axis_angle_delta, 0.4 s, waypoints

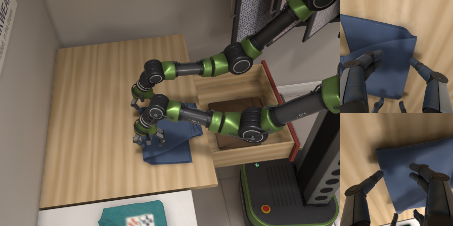R 728 -109 231, -10 0 -100, -99 0 10, 56, tips 0 -37 146, 12 36 146, -12 36 146. L 711 76 231, -10 -1 -100, 99 10 -10, 56, tips 0 37 145, 12 -36 146, -12 -36 146. Base. Camera 590 872 1453, 3 -61 -79, -100 2 -5

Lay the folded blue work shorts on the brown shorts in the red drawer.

right position: 1.6 0.4 -1.0; rotation: 0.00 1.00 0.00 1.3; thumb: 0.0 0.0 0.0; index: 0.0 0.0 0.0; middle: 0.0 0.0 0.0
left position: 1.8 0.4 -1.0; rotation: -0.05 0.99 0.13 0.5; gripper: 5.5; thumb: 0.0 0.0 0.0; index: 0.0 0.0 0.0; middle: 0.0 0.0 0.0
base: 0.1 0.1 0.0
